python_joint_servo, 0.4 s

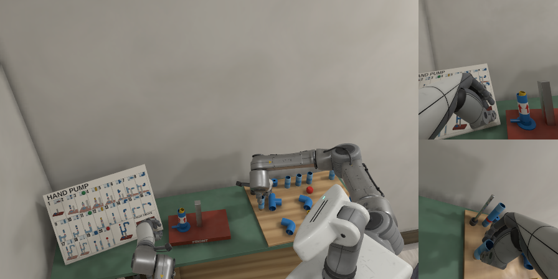R joints 65 58 -75 84 -132 82 -74, 674 -364 76, 1 1 -100, 52 -86 0, 19, tips 16 34 134, 26 68 136, 7 70 135, -11 44 67. L joints 31 29 -33 93 26 -28 45, 767 103 139, 37 -58 -72, -86 9 -51, 12, tips 16 -37 134, 26 -64 135, 6 -65 135, -11 -44 71. Torso joints 720. Base. Camera -209 504 1300, 67 -46 -58, -60 -80 -6
right.servo_j([1.132, 1.018, -1.310, 1.474, -2.310, 1.436, -1.292])
right.gripper.move(0.019)
right.move_thumb(0.016, 0.034, 0.134)
right.move_index(0.026, 0.068, 0.136)
right.move_middle(0.007, 0.070, 0.135)
right.move_ring(-0.011, 0.044, 0.067)
left.servo_j([0.535, 0.506, -0.581, 1.617, 0.447, -0.482, 0.786])
left.gripper.move(0.012)
left.move_thumb(0.016, -0.037, 0.134)
left.move_index(0.026, -0.064, 0.135)
left.move_middle(0.006, -0.065, 0.135)
left.move_ring(-0.011, -0.044, 0.071)
torso.move(0.720)
base.move(0.000, 0.000, 0.000)

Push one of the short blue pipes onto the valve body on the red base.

right.servo_j([1.201, 1.037, -1.289, 1.511, -2.259, 1.505, -1.321])
right.gripper.move(0.004)
right.move_thumb(0.018, 0.053, 0.128)
right.move_index(0.024, 0.057, 0.133)
right.move_middle(0.007, 0.062, 0.132)
right.move_ring(-0.010, 0.045, 0.063)
left.servo_j([0.535, 0.506, -0.581, 1.616, 0.448, -0.481, 0.786])
left.move_thumb(0.016, -0.036, 0.134)
left.move_index(0.026, -0.065, 0.136)
left.move_ring(-0.011, -0.044, 0.070)
